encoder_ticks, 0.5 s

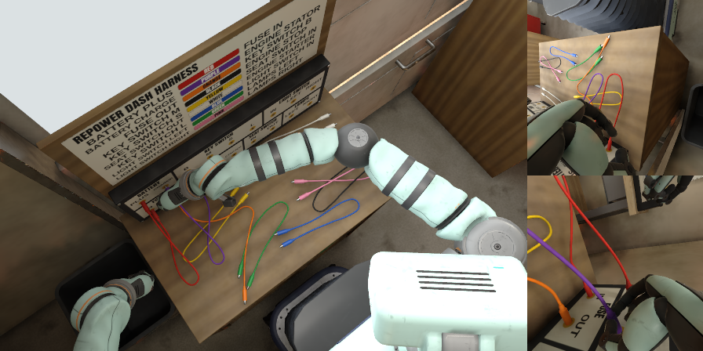R joints 99 14 -78 65 83 -47 -8, 588 182 118, 53 -1 -85, 1 100 -1, 1, tips 14 29 90, 15 48 92, 6 37 57. L joints 82 103 -72 120 123 -66 -68, 465 358 166, 57 30 -76, 22 84 50, 10, tips 15 -23 90, 15 -56 91, 5 -36 62. Torso joints 208. Base. Camera 242 160 1075, 25 -18 -95, -60 -80 0
3171,2205,1160,2785,2995,1517,1956,1,14,29,90,15,48,92,6,37,57,2979,3224,1231,3412,3447,1291,1278,10,15,-23,90,15,-56,91,5,-36,62,208,0,0,2048

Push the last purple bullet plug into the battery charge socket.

3172,2201,1169,2761,3016,1516,1925,0,17,45,81,19,31,80,6,37,53,2979,3220,1231,3409,3447,1290,1279,10,15,-23,90,15,-56,92,5,-36,62,208,0,0,2048
